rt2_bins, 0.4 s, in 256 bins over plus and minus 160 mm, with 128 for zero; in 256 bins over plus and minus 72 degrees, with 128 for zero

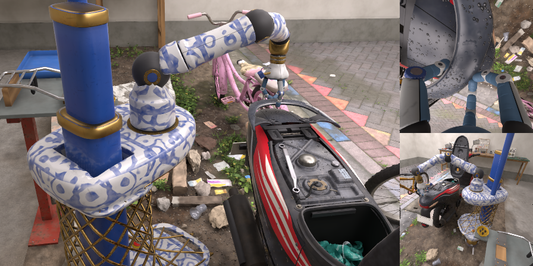R 594 -128 68, -9 -10 -99, 65 75 -13, 39, tips 0 -43 147, 6 19 139, -7 19 139. Base. Camera -696 -799 705, 68 55 -49, 64 -77 3

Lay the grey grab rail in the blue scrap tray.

0 128 128 131 128 128 128 211 128 128 128 128 128 128 128 128 128 128 128 128
